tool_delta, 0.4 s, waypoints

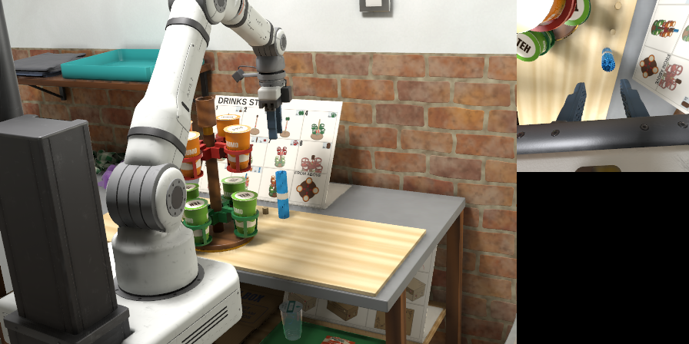R 7 466 1674, 0 100 0, 25 0 97, 45. Camera 714, -3 32 95, 100 8 0

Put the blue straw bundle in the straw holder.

R496512588500499501497
